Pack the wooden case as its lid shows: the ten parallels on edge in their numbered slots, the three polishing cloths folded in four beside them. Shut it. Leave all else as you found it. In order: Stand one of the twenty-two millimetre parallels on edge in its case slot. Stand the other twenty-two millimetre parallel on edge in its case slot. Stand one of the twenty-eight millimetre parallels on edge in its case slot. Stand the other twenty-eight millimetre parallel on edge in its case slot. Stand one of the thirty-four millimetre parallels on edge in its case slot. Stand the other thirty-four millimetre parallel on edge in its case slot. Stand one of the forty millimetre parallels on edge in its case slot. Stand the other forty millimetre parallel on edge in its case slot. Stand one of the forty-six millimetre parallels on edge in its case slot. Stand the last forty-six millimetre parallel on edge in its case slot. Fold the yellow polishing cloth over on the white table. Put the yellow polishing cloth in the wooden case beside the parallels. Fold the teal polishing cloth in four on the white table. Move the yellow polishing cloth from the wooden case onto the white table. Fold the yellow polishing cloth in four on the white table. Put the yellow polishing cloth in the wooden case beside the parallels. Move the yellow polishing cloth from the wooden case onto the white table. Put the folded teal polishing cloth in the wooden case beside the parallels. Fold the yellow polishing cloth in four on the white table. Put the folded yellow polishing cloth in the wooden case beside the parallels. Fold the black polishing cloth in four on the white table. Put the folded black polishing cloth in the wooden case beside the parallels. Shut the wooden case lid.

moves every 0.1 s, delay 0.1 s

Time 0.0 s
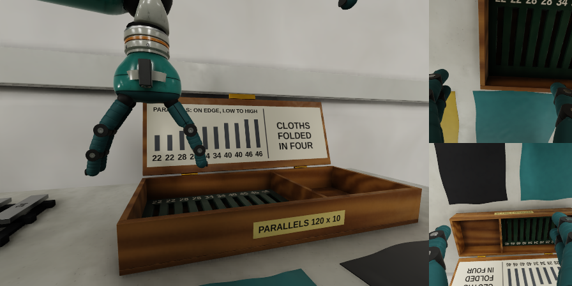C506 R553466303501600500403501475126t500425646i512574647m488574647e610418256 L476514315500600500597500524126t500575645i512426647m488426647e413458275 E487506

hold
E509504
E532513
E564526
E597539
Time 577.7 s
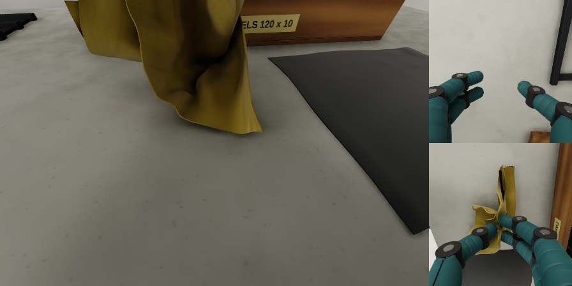C547 R487493302500600502488498599000t500488646i512505647m488506647e559418302 L389496291500600500486500599044t500531646i512470647m488470646e366429221 E492548

R498496502500498500500
R499499501
hold
R500500500
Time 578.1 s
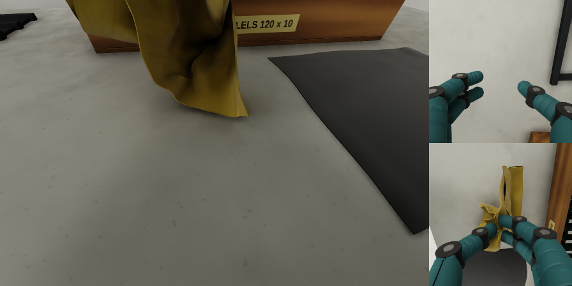C547 R486492304500600502485498599000t500488646i512505647m488506647e559418302 L389496291500600500486500599044t500531646i512470647m488470646e366429221 E492548

hold
hold
E504487
E513462
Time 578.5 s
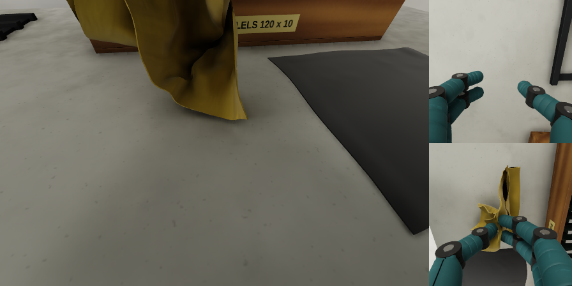C547 R486492303500600502486498599000t500488646i512505647m488506647e559418302 L389496291500600500486500599044t500531646i512470647m488470646e366429221 E492548

E522433
E528416
E526420
E518445
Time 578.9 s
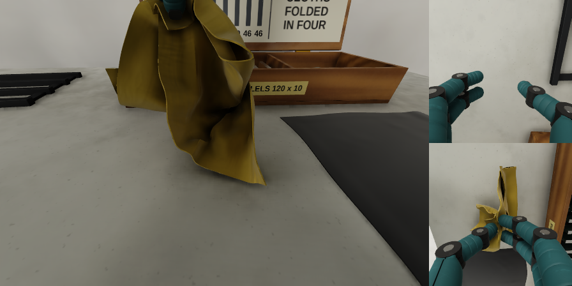C535 R493494300500600502493498600000t500488646i512505647m488506647e566421293 L396499295500600500494500600044t500531646i512470647m488470646e368432227 E497532

hold
hold
hold
hold
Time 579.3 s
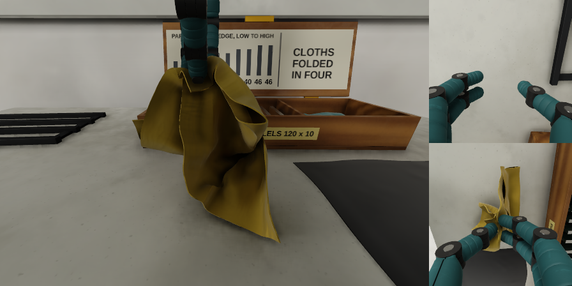C524 R500500301500600502500498600000t500488646i512505647m488506647e572426289 L403505302500600500500500600044t500531646i512470647m488470646e370438236 E500524

hold
hold
hold
hold
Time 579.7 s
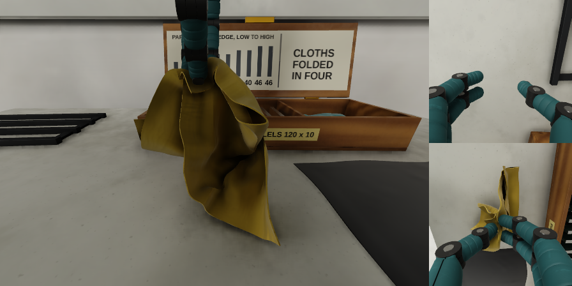C524 R500500301500600502500498600000t500488646i512505647m488506647e572426289 L403505303500600500500500600044t500531646i512470647m488470646e370438236 E500524

hold
hold
hold
hold
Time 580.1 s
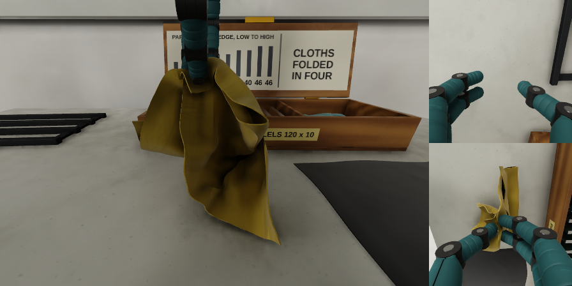C524 R500500301500600502500498600000t500488646i512505647m488506647e572426289 L403505303500600500500500600044t500531646i512470647m488470646e370438236 E500524

hold
hold
hold
hold
R499501500
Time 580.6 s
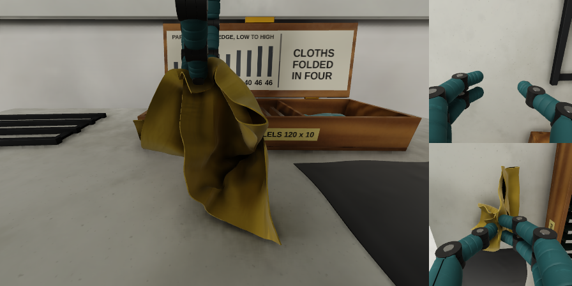C524 R500500301500600502500498600000t500488646i512505647m488506647e572426289 L403505303500600500500500600044t500531646i512470647m488470646e370438236 E500524

R498502501500499500500
R494506503500497500500
R490510505500495500500
R487513506500493500500e486507505
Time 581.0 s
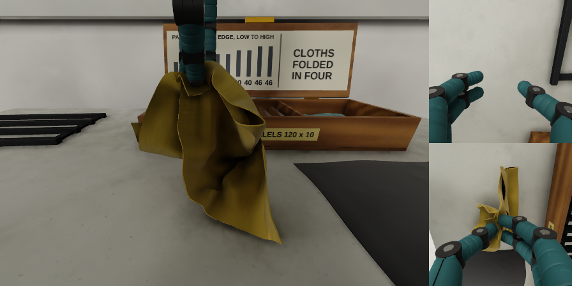C524 R499501302500600502498498600000t500488646i512505647m488506647e571427290 L403505303500600500500500600044t500531646i512470647m488470646e370438236 E500524

R484515508500492501500e484508505
R483516508500492501500
R483517508501492500500
R483518508500492500500
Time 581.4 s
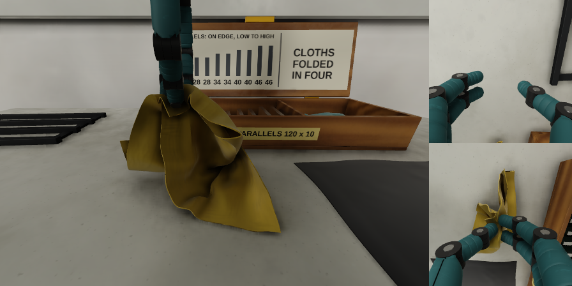C524 R492507305499600502486498599000t500488646i512505647m488506647e564431292 L403504303500600500500500600044t500531646i512470647m488470646e370438236 E500524

R483517508500491500500
R483516508501491500500
R483516507500492501500
R483516507500493501500
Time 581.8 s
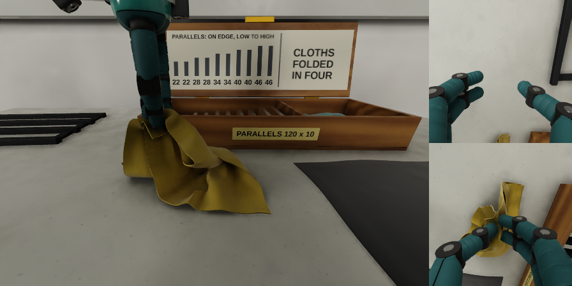C524 R485515309500600502474498596000t500488646i512505647m488506647e556438295 L403505303500600500500500600044t500531646i512470647m488470646e370438236 E500524

R484516506500493500500
R484515506501492500500
R483515506501492500500
R483515506500493501500
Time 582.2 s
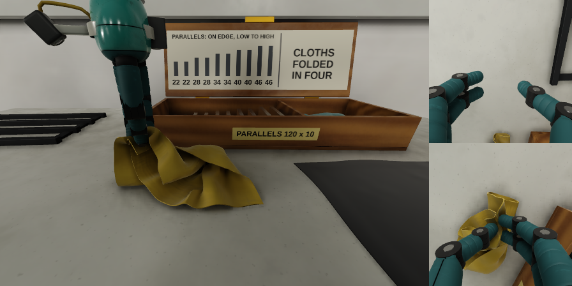C524 R478522312499600502463498593000t500488646i512505647m488506647e549444296 L403505303500600500500500600044t500531646i512470647m488470646e370438236 E500524

R484515506500493501500
R487513505500493500500
R489510504500495500500
R493507502500497500500
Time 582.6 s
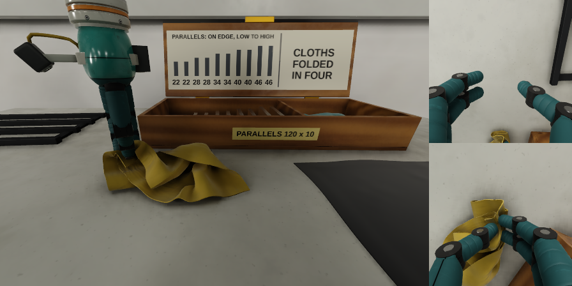C524 R471528314499600502453498588000t500488646i512505647m488506647e541451296 L403505303500600500500500600044t500531646i512470647m488470646e370438236 E500524

R497503501
R499501501
Re499495498
hold
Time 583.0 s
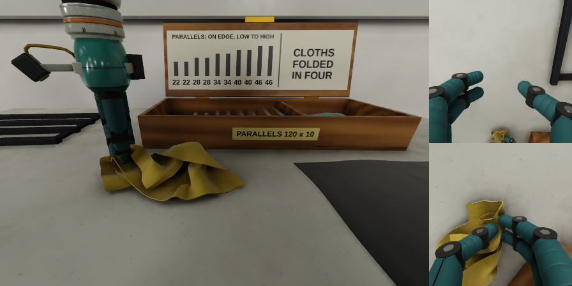C524 R469530315499600502450498587000t500488646i512505647m488506647e539453295 L403505303500600500500500600044t500531646i512470647m488470646e370438236 E500524

hold
hold
hold
E502503
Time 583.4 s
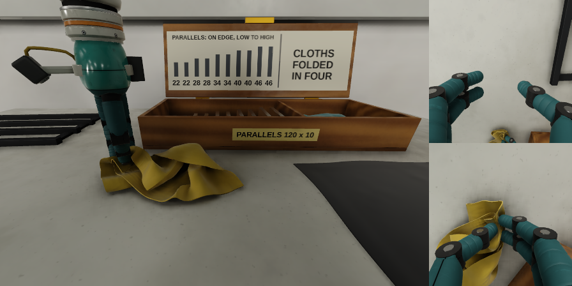C524 R469531315499600502450498587000t500488646i512505647m488506647e539452295 L403505303500600500500500600044t500531646i512470647m488470646e370438236 E500524

E509518
E518535
E521542
E516532
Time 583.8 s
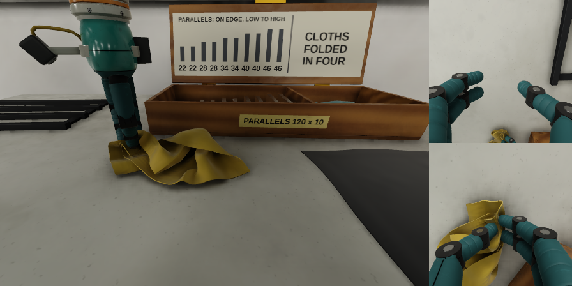C527 R472529316499600502453498588000t500488646i512505647m488506647e541451294 L405504306500600500503500600044t500531646i512470647m488470646e371436241 E503529

hold
hold
hold
hold
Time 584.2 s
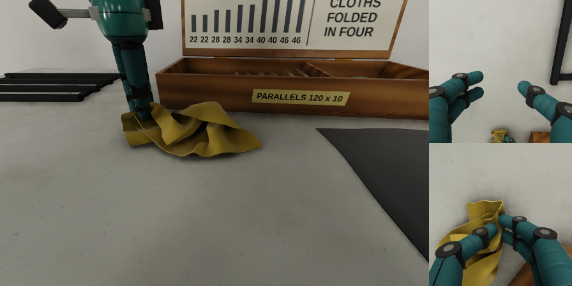C533 R474527316499600502458498591000t500488646i512505647m488506647e542449290 L407502309500600500509500600044t500531646i512470647m488470646e369435246 E505534

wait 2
Rt500515494i500489495m500489495
R500499500t500519491i500486493m500486493
Rt500510494i500495496m500495496
R500499500t500493498i500512499m500512499
R500499500t500481500i500524500m500524500
R500498500t500478500i500526500m500526500
